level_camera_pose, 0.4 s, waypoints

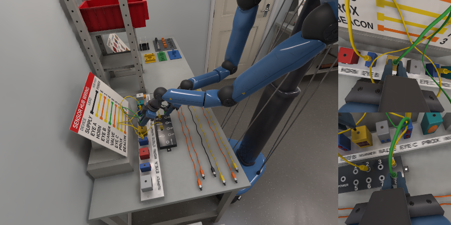R -66 740 733, -57 82 -10, -17 0 99, 16. L -203 695 614, -56 82 -10, -17 0 99, 16. Base. Camera 814, -5 71 70, 100 7 0
R483685433443582490483500599016 L449674403444582490483500599016 B500500500

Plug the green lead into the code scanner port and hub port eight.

R484686433443582490483500599000 L449675403444582490483500599000
